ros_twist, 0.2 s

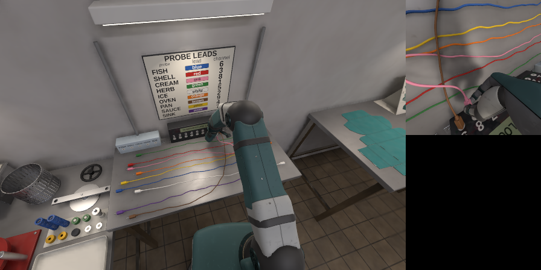R 702 85 894, 67 -42 -62, -21 69 -70, 0, tips 16 36 124, 16 57 125, 7 45 62. Base. Head 0 48. Camera 19 172 1661, 67 -1 -74, -1 -100 0

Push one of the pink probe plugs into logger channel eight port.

twist: {linear: {x: 0.008, y: 0.004, z: 0.001}, angular: {x: 0.00, y: 0.00, z: 0.00}}
gripper: {position: 0.000}
thumb: {thumb_x: -0.010, thumb_y: -0.033, thumb_z: 0.020}
index: {index_x: -0.009, index_y: 0.030, index_z: 0.020}
middle: {middle_x: 0.000, middle_y: 0.000, middle_z: 0.000}
cmd_vel: {linear: {x: 0.000, y: 0.000}, angular: {z: 0.00}}
head: {pan: 0.00, tilt: 0.00}
